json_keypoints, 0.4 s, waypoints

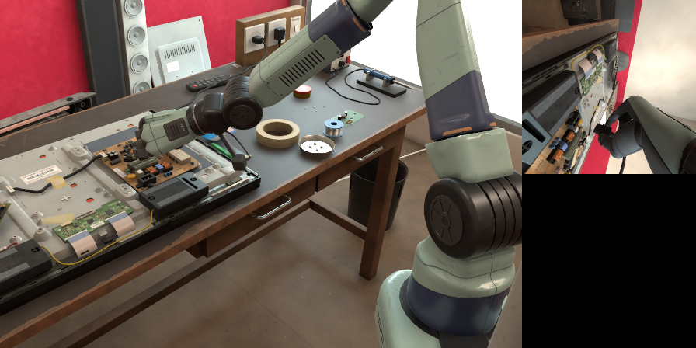R 304 558 131, 59 59 -56, -71 71 0, 7, tips 18 32 124, 15 63 125, 7 45 63, -10 43 56, -22 42 51. Camera -618 308 686, 84 2 -55, 4 -100 3
{"arm": {"points": [233.4, 487.5, 198.1, 313.4, 548.5, 131.4, 294.1, 567.8, 131.5], "thumb": [18.3, 31.5, 123.9], "index": [15.2, 63.2, 125.2], "middle": [6.7, 44.7, 62.7], "ring": [-9.9, 43.1, 56.2], "little": [-21.8, 41.7, 50.5]}}

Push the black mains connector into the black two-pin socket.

{"arm": {"points": [233.1, 487.7, 178.4, 310.7, 550.9, 111.4, 296.5, 565.0, 111.4], "thumb": [17.3, 70.5, 102.9], "index": [24.2, 21.2, 100.2], "middle": [6.6, 44.8, 62.7], "ring": [-10.0, 43.3, 56.2], "little": [-21.1, 40.8, 51.0]}}
